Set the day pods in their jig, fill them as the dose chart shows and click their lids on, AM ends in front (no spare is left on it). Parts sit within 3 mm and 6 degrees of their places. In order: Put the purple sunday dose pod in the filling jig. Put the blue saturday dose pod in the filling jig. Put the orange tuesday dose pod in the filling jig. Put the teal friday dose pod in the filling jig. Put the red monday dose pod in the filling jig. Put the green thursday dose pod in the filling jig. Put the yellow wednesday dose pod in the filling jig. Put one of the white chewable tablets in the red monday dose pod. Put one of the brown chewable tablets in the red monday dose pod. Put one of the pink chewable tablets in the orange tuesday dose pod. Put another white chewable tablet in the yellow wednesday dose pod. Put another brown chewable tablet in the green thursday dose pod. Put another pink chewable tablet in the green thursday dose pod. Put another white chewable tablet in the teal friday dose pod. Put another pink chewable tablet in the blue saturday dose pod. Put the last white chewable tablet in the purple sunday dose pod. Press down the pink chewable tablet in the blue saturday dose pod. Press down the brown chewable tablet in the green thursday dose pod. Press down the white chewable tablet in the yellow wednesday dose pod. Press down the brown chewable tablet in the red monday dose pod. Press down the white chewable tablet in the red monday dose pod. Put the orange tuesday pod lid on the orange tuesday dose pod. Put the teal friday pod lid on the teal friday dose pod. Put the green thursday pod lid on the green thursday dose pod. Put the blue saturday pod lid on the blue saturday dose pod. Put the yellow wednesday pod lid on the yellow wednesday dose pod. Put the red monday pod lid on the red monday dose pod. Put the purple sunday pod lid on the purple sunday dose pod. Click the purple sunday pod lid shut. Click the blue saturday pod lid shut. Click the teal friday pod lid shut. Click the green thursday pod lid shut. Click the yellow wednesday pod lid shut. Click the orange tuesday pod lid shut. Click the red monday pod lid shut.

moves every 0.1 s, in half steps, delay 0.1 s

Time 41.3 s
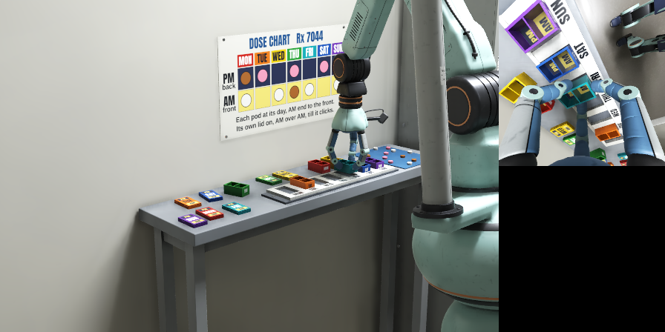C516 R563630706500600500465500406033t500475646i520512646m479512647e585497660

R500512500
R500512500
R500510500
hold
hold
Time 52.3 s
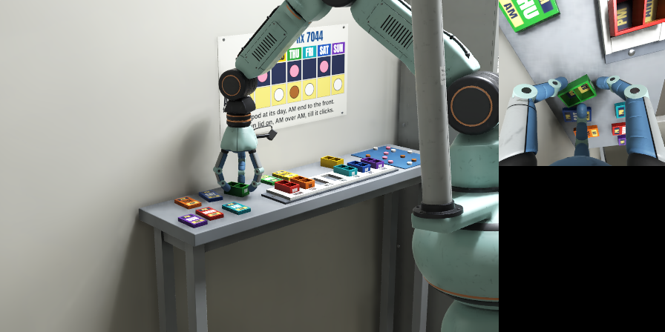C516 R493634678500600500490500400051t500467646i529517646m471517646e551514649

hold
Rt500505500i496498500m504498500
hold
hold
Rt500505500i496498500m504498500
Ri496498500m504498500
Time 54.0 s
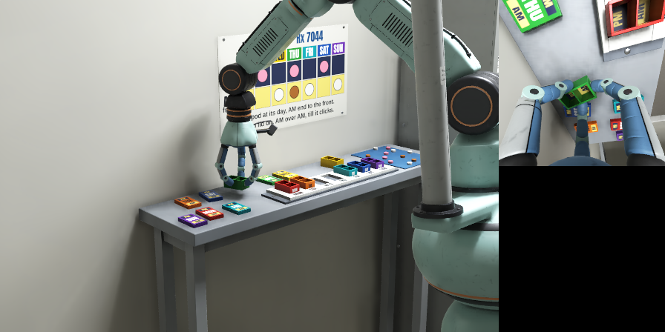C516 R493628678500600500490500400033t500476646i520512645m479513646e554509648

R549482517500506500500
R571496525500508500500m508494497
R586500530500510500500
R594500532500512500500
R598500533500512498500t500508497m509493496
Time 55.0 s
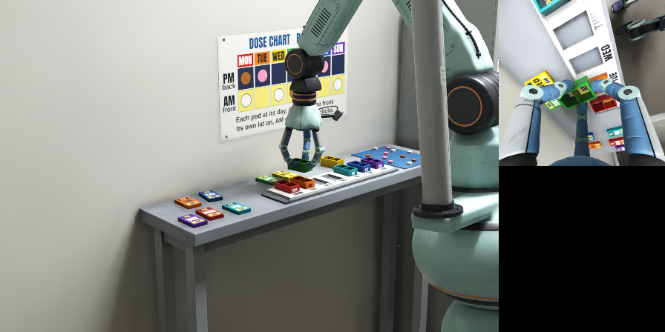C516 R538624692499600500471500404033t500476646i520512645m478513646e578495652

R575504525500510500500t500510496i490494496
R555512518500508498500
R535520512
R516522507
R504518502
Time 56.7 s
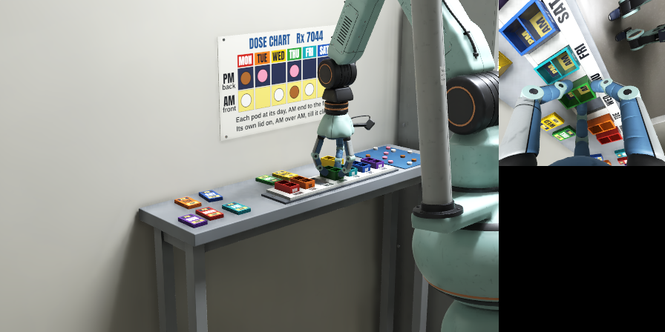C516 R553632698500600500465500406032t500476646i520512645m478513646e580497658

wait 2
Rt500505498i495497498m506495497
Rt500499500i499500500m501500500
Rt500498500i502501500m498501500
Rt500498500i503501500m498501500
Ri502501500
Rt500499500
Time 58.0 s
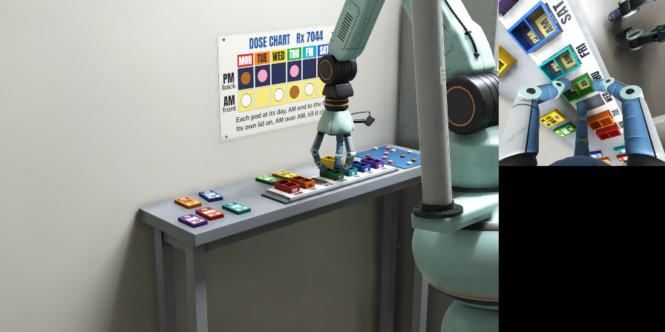C516 R553627699500600500465500406043t500470646i525515646m474515646e583495656

R509490575500492500500i503502500m498501500
R512500593500490498500i501501501
R511500607500490498500
R511502601502492500500
R510504585502494500500
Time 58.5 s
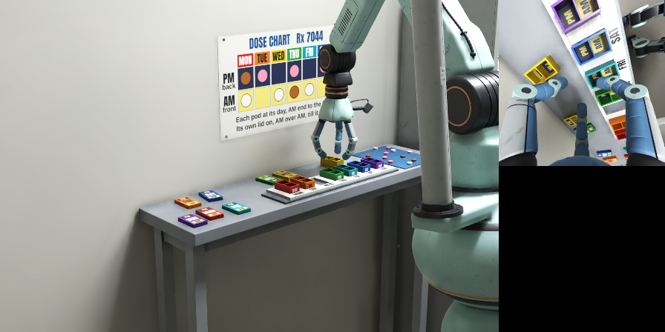C516 R556625722500600500473500404050t500467646i529517647m472516646e583503667

R508508561502494500500
R504514536
R501512516502498500500
R500506504
hold
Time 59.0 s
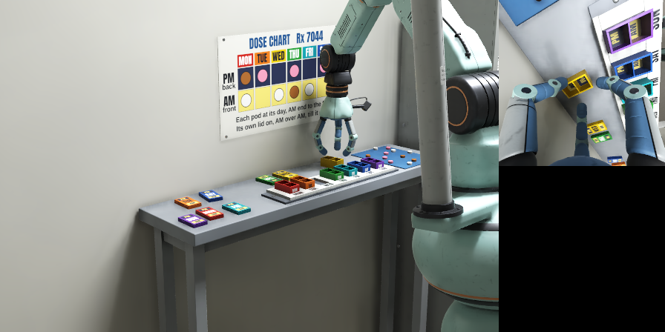C516 R557627734500600500476500403050t500467646i529517647m472516646e583508673

hold
R500500500
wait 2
R500506502
R498514502498500500500
R498524502
R500530500
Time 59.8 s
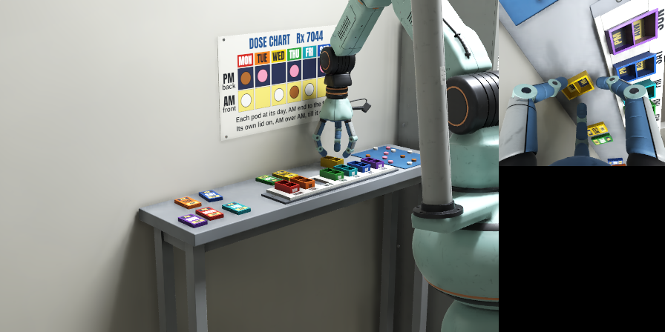C516 R557630734500600500476500403050t500467646i529517647m472516646e583510675

R500526500
R500518500t500504500i496497500m504498500
R500508500
Rt500504500i496497500
Rt500504500i495497500m504498500
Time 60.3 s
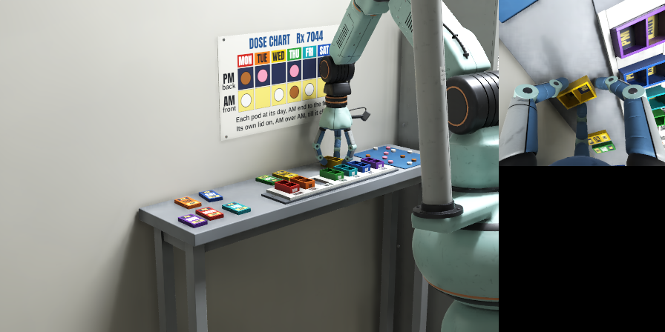C516 R557635734500600500476500403044t500470646i526515647m474515646e582512676

Rt500504500i495498500m504498500
Rt500504500i495498500
Rt500504500i495497500m504498500
Rt500501500i498499499m501499500
Rt500504499i494496497m506496498
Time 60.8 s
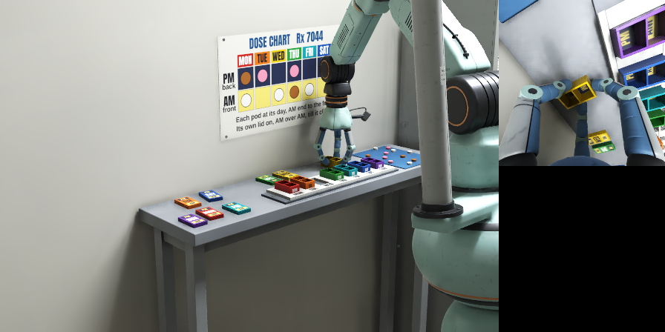C516 R557634734500600500476500403035t500474647i521512647m477514647e582512676

Rt500507497i490494495m511493495
R500498500t500510496i488493494m513492494
R500486500t500511496i488493495m513492494
R500470500500502500500t500511496i491495497m511491495
R498456498500506500500m511490495
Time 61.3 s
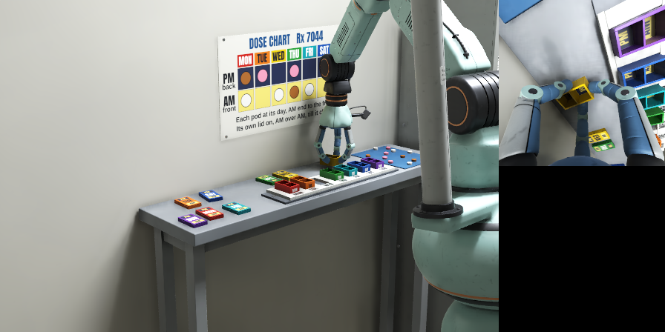C516 R557631734500600500476500403030t500475646i517510645m480513646e583511675

R498450494500510500500t500511496i491495496m511490494
R495464490500526500500m512489494
R491484481500542500500
R490498473498558500500m511489494
R488500469498572500500
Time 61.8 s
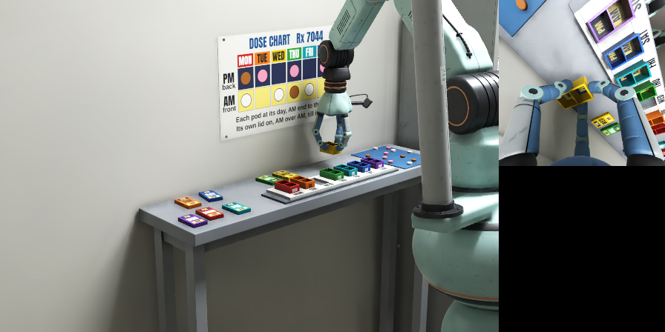C516 R556624730500600500447500415029t500475646i516510645m480513646e583505670

R486500467500578500500
R484500465500580500500
R486500465500580500500
R486500465498582502500i493495497m511488494
R486500465498580502500
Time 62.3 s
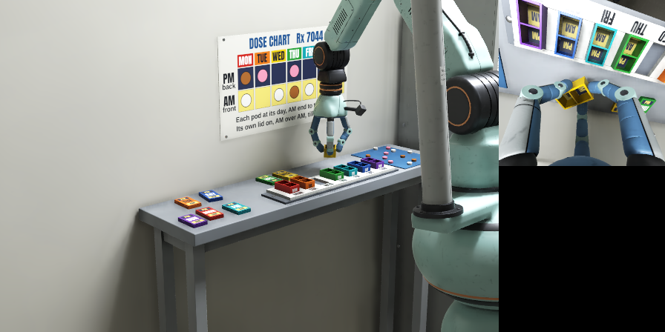C516 R552624721500600500403500474029t500475646i516510645m479512646e582502665

R484498465500580500500
R484500465500580500500
R486500465498582502500
R486500467498582502500
R486500467500580500500
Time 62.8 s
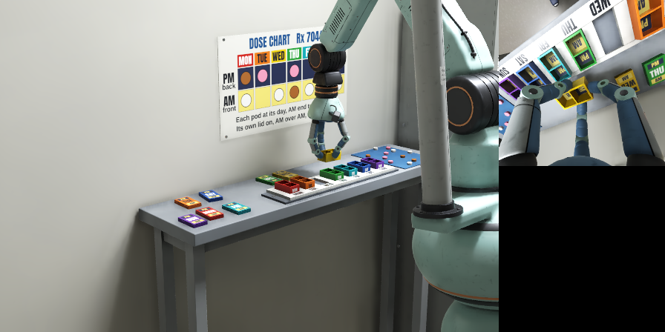C516 R548624711499600500412500548030t500475646i516509645m479512646e580499660

R484500465500580500500
R484500465500580500500
R486500465500580502500i494496497m511487493
R486500465498580502500
R486500465498580500500
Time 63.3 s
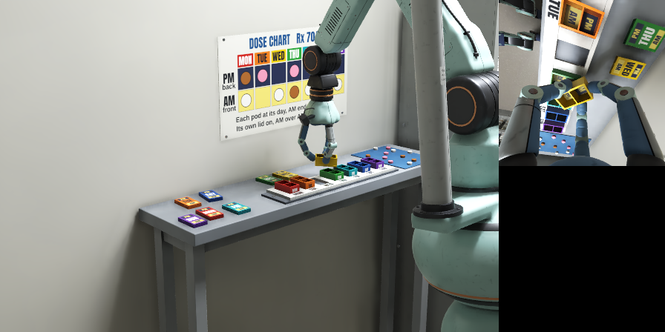C516 R544624702500600500470500595030t500475646i516509645m479512646e579497656

R486500467500578500500
R486500469500572502500i495496498m511488494
R490502473500564502500
R493512482498546500500
R495522488498526500500
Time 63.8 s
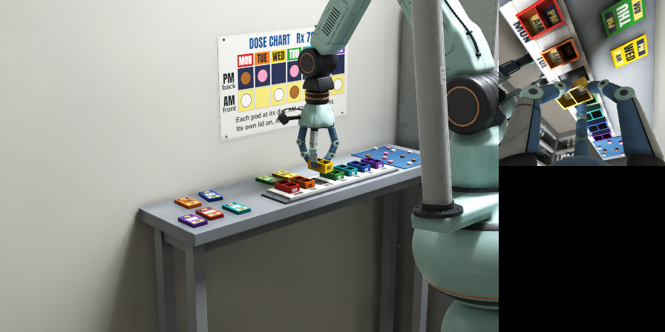C516 R541625694500600500530500595030t500475646i516509646m479512646e578496653

R496524494500514500500t499510496i498498499m509489495
R500518498t499509497i500498500m507491496
R500510500m508491496
R500504500t499510496i499498499
hold
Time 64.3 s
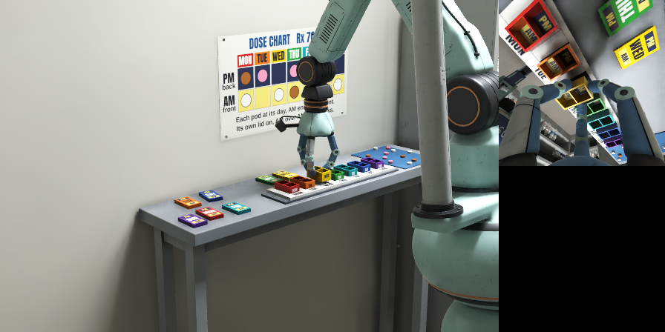C516 R540629693500600500536500593030t500474647i518509646m479512646e576498654

hold
hold
R498502504500498500500
R494504506500494500500
R494508504
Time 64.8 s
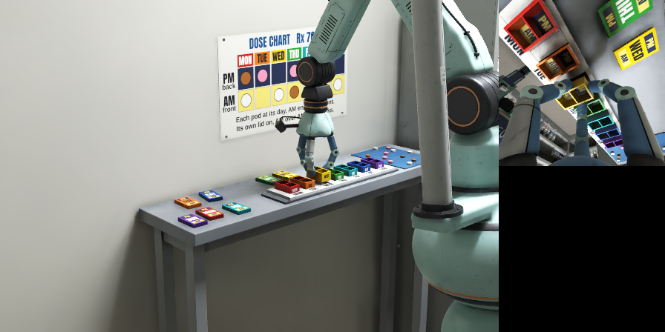C516 R540630694500600500534500594030t500475646i518509646m479512646e575498655

R498512502
R500514500
R500512500
R500508500
hold
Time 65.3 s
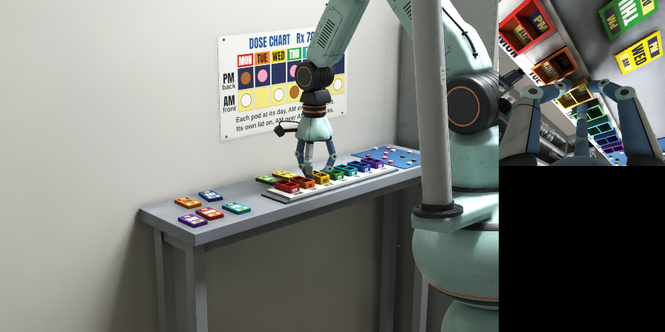C516 R539633694500600500533500594030t500475646i518509646m479512646e574500656

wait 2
Rt500505498i499499500m504495498
Rt500499500i499500500m501500500
Rt500498500i502501500m498501500
Rt500496500i504502500m496502500
hold
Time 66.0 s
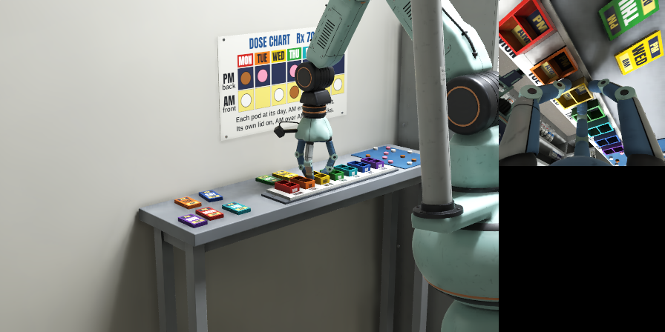C516 R539633694500600500533500594033t500472647i518510646m479513646e574500656

hold
Rt500501500
Rm497502501
R500492500
R500478500m496503501
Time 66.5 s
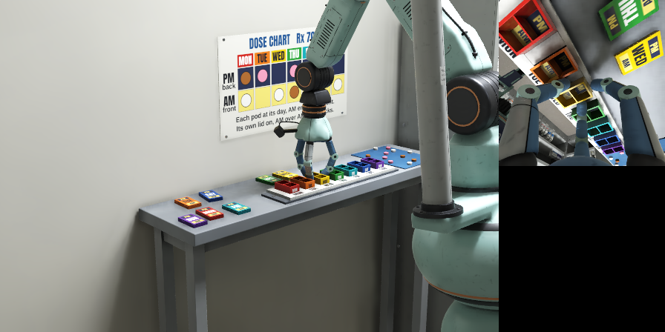C516 R539632694500600500533500594038t500471646i522512646m476514646e574500656

R500468500i503502500m499501500
R500464500
R500472500i503502500
R500486500t500499500i502502500
hold
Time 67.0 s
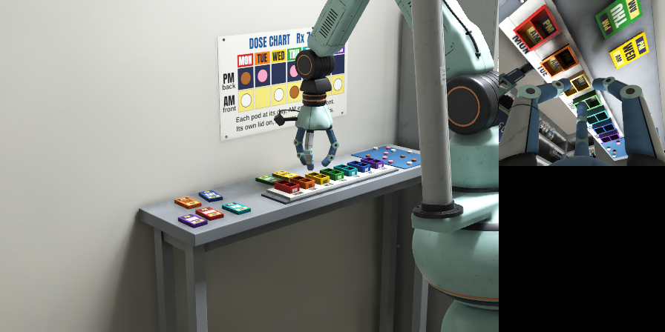C516 R539625694500600500533500594041t500471646i524513646m475515646e577496653

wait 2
Rt500497501i502502501m498501501
Rt500485504i513508504m487507504
Rt500468504i530517504m471517504
Rt500459501i538522501m462522501
Rt500464497i535520496m465520496
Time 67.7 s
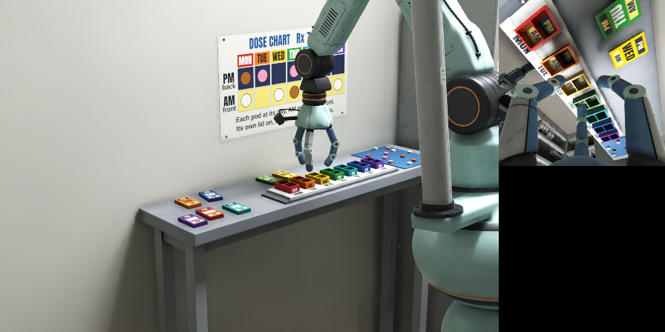C516 R539625694500600500533500594084t500449651i543525651m457525651e577496653

Rt500478496
Rt500487497
hold
hold
hold
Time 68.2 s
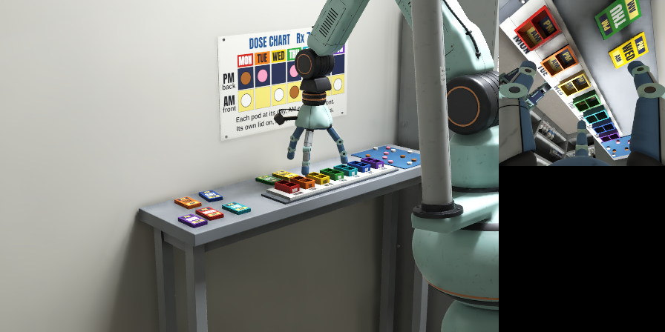C516 R539625694500600500533500594142t500418647i571541646m429541646e577496653

R510500507500492500500t500513500i489494500m511494500
R521500517500482500500
R538498535500468500500i490494500m510494500
R551496547500458500500t500507499i491494499m509494499
R562494556500450500500t500506500i490494500m510494500
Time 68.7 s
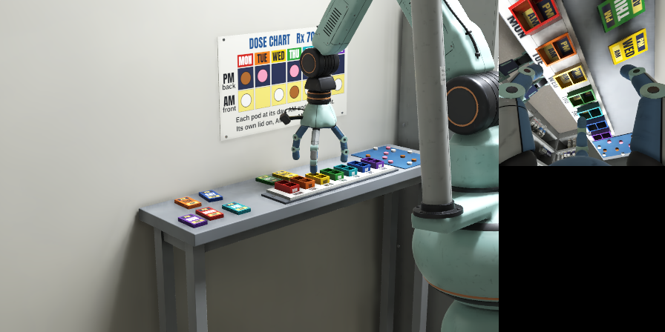C516 R545624699500600500516500599123t500430647i560535647m440535647e581496655

R566494559502444498500t500506500i490494500m510494500
R568494561502442498500t500506500i489494500m511494500
R568494563500442498500t500507500i489494500m511494500
R566494561500444498500t500508500i489494500m511494500
R570496563502442498500t500509500i489494497m511494497
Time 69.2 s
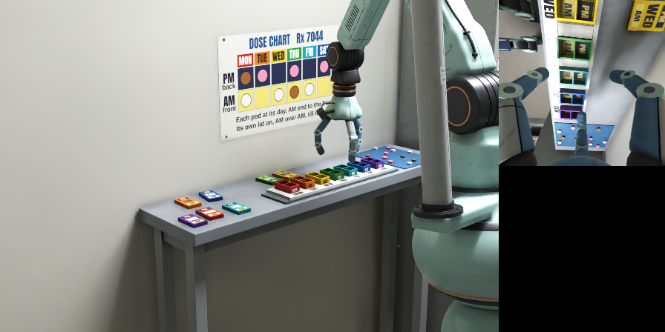C516 R563623716499600500464500593092t500440647i544526646m456525646e588497662

R568496561502442498500t500509500i490494493m510494493
R568494561500442498500t500509500i489494488m511494488
R568494561500444498500t500509500i490494489m510494489
R568496561500444498500t500511494i490494492m509495492
R568494561502442498500t500512491i491494497m509495497
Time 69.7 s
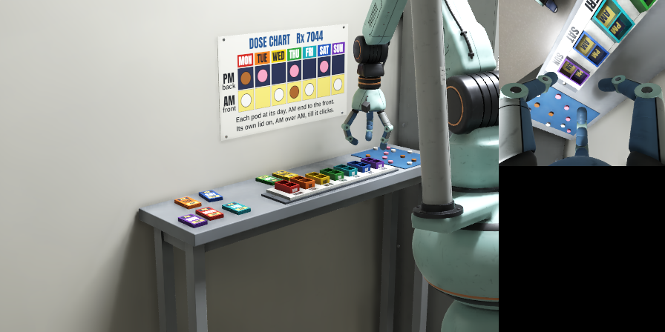C516 R582621732499600500421500562058t500454647i528516635m472516635e596501670

R566494561502442500500t500512488i494497499m508495499
R562496556500446498500t500513491i495497500m505497500
R557496552500452498500t500510494i495498500m505497500
R544498539500464498500t500508497i496498500
R528498524502476500500t500505499
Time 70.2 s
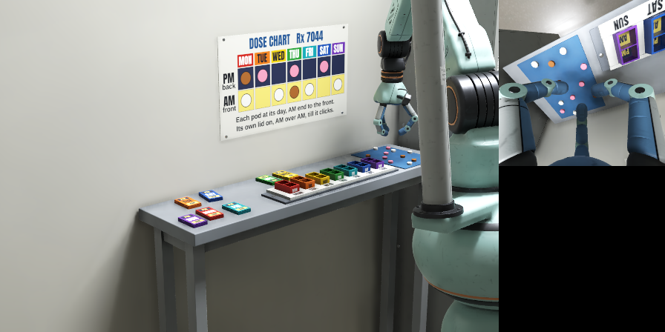C516 R598620746500600499402500520033t500471634i520511633m481511633e602506677

R511498509t500505500
Rt500503499m501500499
R500500500500500498500t500504499i497498498m504498498
Rt500503500i500499500m500500499
Rt500502499i497498498m503498498
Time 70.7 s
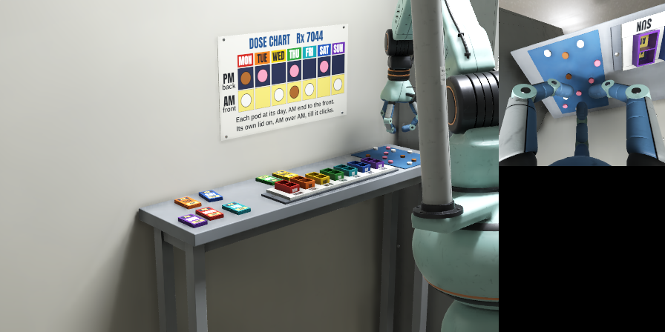C516 R601620749500600500400500510023t500479632i516509632m485509632e604507678

Rt500499501i501500501m499501501
R498500500500498500500t500501500m499501501
R499506508500494500500i502501501
R503512520500488500500
R506520534500480500500
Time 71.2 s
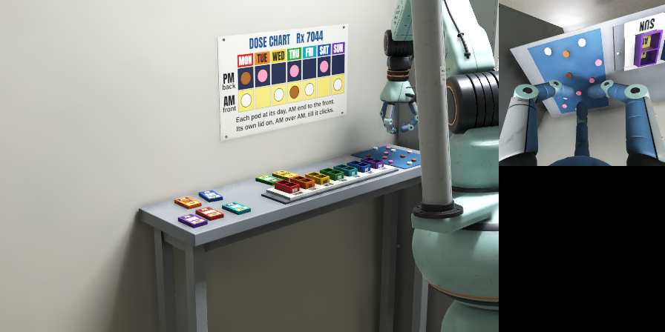C516 R602621751500600500400500505022t500481632i517509633m484510632e604509680

R509526547500470500500
R509528553500466500500
R509530553500466500500
R509532551502468500500
R507534545502472500500
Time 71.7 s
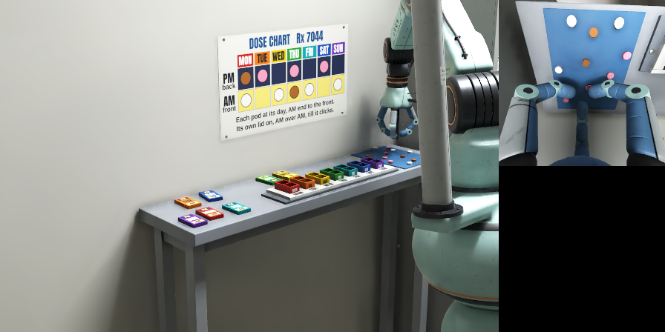C516 R604628764500600499403500475023t500481632i517510633m484510632e605522690

R504528528502482500500
R503522514502492500500
R502512504
hold
R500500500500500500500
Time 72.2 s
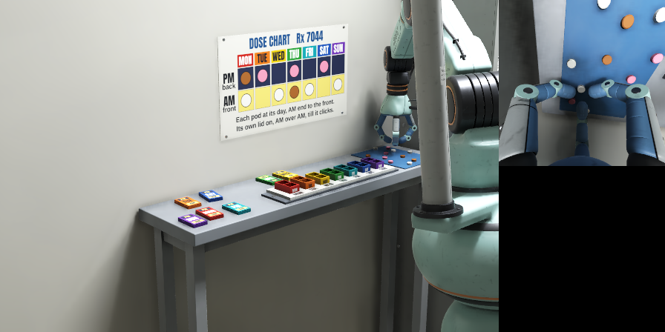C516 R605633769500600500406500467023t500481632i517510633m484510632e606528693

hold
hold
R498514504
R495526508
R496530506
R498526502
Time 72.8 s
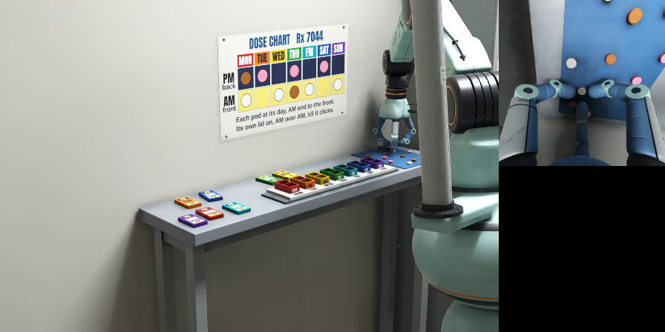C516 R604638770500600500406500467023t500481632i517510633m484510632e606531695

R500514500
hold
hold
Rt500505500i496498500m504497500
hold
Ri496498500
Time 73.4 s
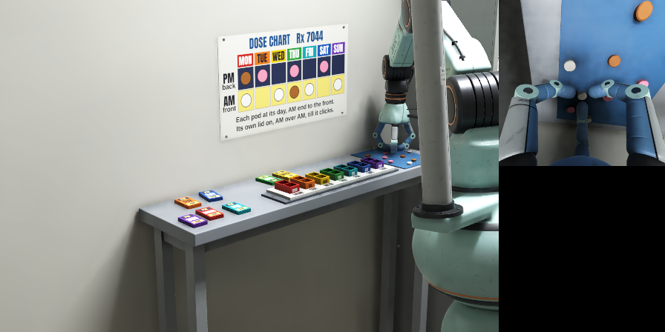C516 R604640770500600500406500467019t500483632i516509633m485509632e606532696

Rt500504500i495498500m504498500
Ri496498500m504498500
Rt500504500i496497500m504498500
Rt500499500i499499499m501499499
Rt500501498i496498497m503498497
R500500500t500502498i495497496m504497496
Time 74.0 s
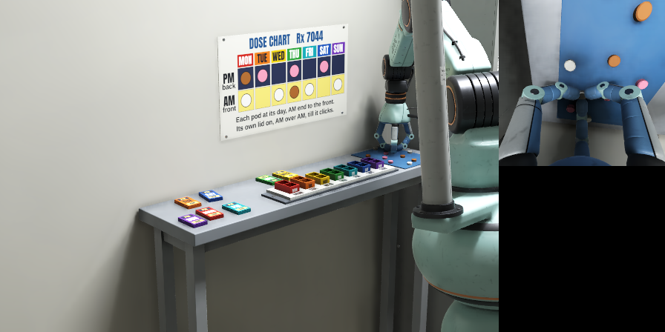C516 R604639770500600500406500467010t500487633i511507633m489506633e606532696

R500488500t500504498
R500474500m504498498
R494462496500502500500
R483460489500506500500t500504498i495497497m505497497
R468474474500514500500t500505497i494496496m506496496
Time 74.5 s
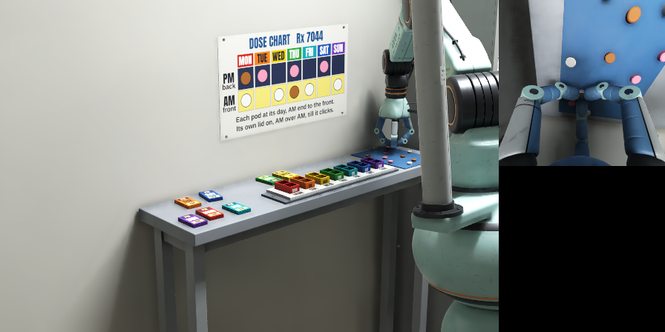C516 R603633769500600500405500468008t500487632i510506632m490506632e605527693

R452488461500520500500
R435498448500526500500
R422500437498532500500
R416500432498534500500
R414500430500536500500
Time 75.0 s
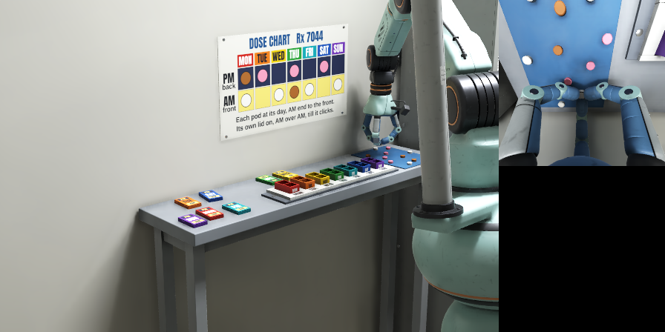C516 R587631756500600500400500491008t500487632i510506632m490506632e595517685

R416500430500536502500
R417500428500536502500
R416500430498534502500
R414500430498534502500
R414500430498536500500
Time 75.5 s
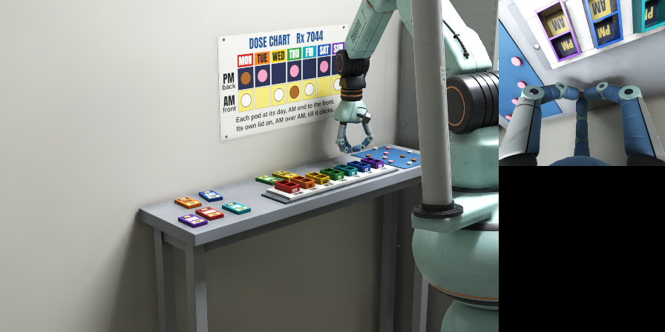C516 R564631737500600500403500524008t500487632i510506632m490506632e584510675

R416498430500536500500
R414500430500536502500
R416500430498536502500
R416500430498536502500
R416500430500534502500
